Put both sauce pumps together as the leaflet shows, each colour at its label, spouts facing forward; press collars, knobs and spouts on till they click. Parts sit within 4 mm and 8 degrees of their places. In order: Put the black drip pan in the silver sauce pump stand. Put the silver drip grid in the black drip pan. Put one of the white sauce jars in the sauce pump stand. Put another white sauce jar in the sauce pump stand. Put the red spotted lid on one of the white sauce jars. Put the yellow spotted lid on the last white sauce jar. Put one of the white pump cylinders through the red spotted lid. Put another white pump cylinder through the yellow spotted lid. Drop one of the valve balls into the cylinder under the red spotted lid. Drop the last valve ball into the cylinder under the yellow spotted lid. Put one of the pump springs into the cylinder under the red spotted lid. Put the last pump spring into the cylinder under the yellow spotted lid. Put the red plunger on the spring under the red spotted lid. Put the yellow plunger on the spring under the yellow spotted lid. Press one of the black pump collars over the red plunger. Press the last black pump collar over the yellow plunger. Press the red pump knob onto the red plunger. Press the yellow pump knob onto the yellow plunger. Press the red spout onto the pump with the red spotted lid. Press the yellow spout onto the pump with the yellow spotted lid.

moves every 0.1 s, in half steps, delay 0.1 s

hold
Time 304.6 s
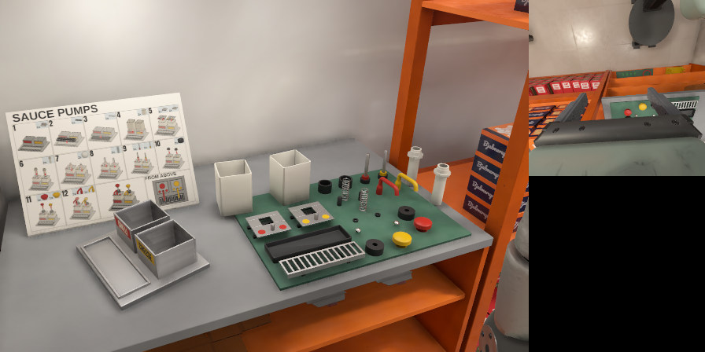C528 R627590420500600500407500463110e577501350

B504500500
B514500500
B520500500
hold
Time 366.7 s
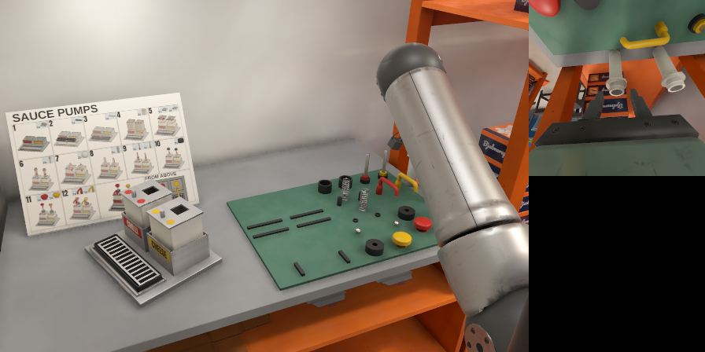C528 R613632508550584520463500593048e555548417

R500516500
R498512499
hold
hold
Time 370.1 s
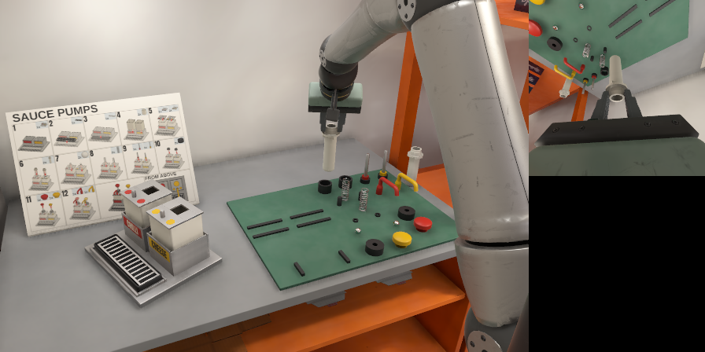C528 R535602495503587550400500506027e549515384

R410496482499462502500
R408494482500464500500
R406496481500464500500
R408498482500464500500
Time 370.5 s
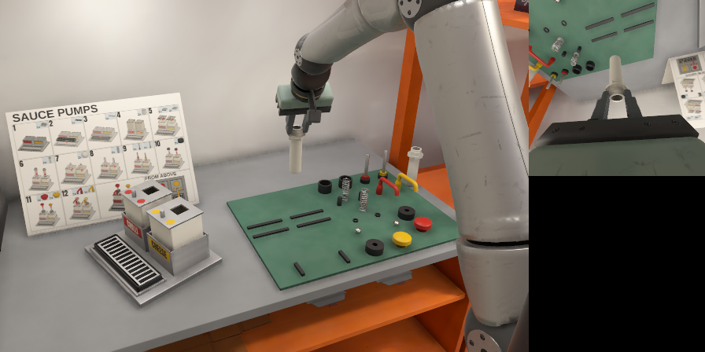C528 R514601491489587548403500478027e549515384

R408498482500464500500
R406496479499462502500
R406496479499462502500
R408498482500464500500
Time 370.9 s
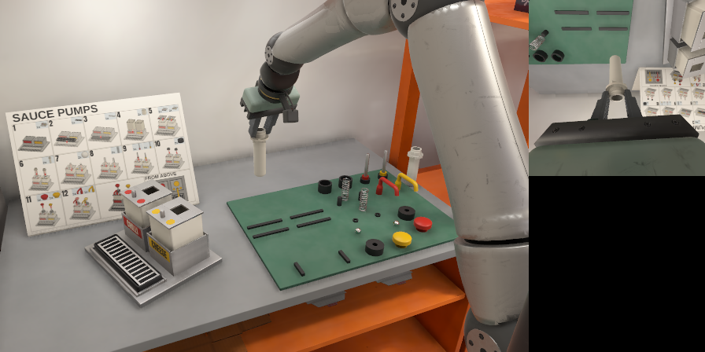C528 R493600486476587543413500451027e547517386

R404498479500464500500
R404498479499462502500
R406498479499462502500
R404498479500464500500e479534532
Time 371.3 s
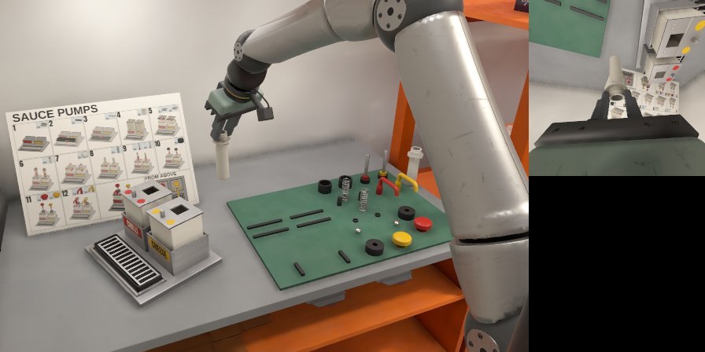C528 R472600481464587534431500428027e544522392

R399498475502464501500
R398498477502464501500
R398500477500466500500
R407500477499472502500
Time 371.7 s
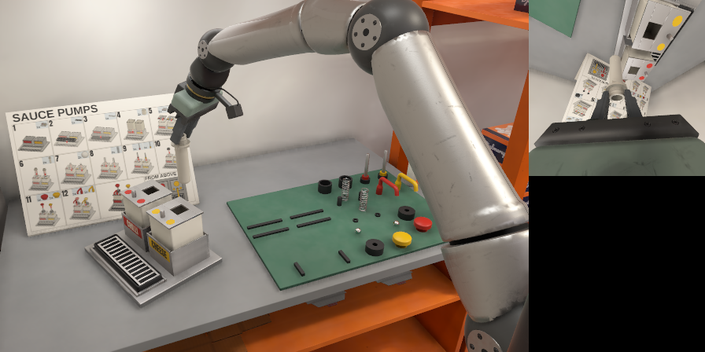C528 R450599476456587523454500411027e537530399

R430500483499480502500
R457498491500490500500
R480498497
R494500498
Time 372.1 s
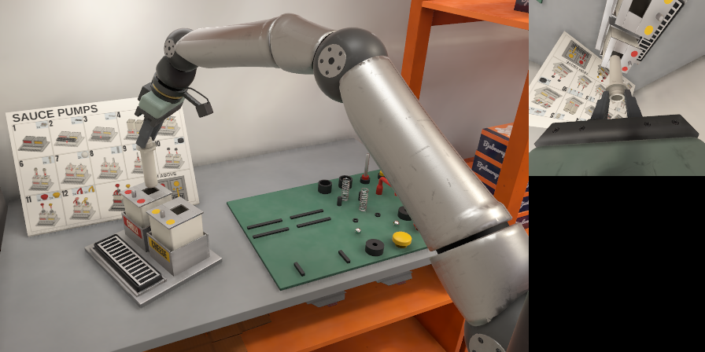C528 R434599473453587515468500405027e527540402

hold
hold
R502506499
R502514499
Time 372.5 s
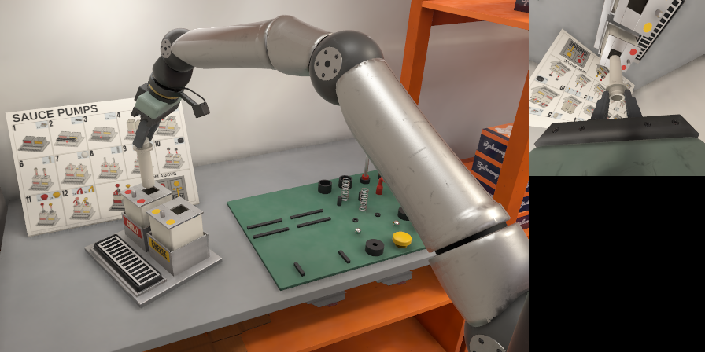C528 R433599472453587515468500405027e527540402

R502518499
R502522501
R500530500
R500540500
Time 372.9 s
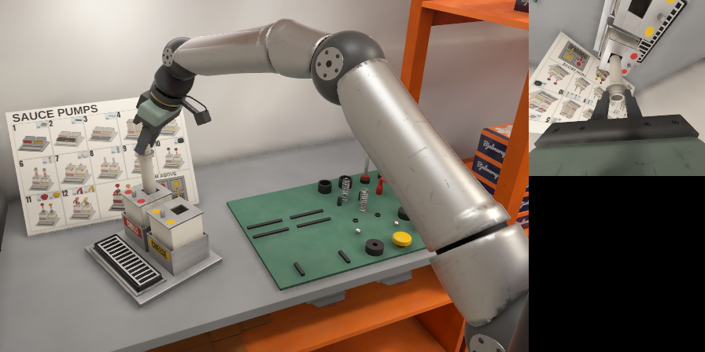C528 R433604472453587515468500405027e527540403

R500548500
R502556501
R500556500
R500552500
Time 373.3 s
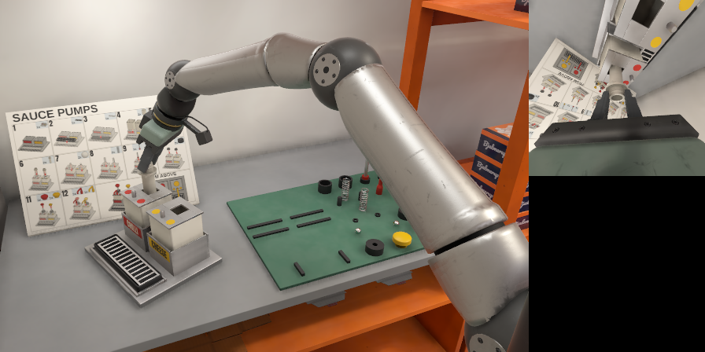C528 R433615472453587515468500405027e527543405

R500542500
R500530500
R500520500
R500516500
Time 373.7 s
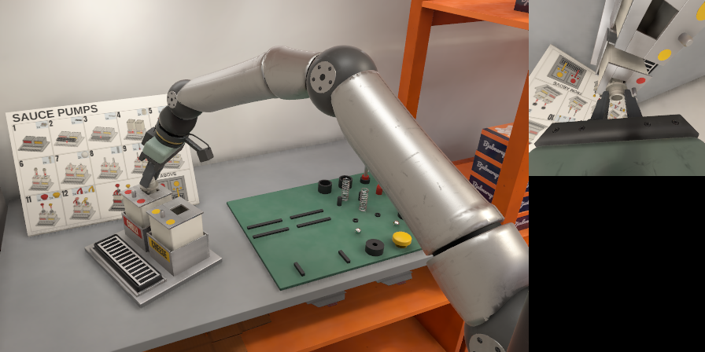C528 R433624472453587515468500405027e526546406

hold
hold
R500502500
R500496500500498500500
R501494498500492500500
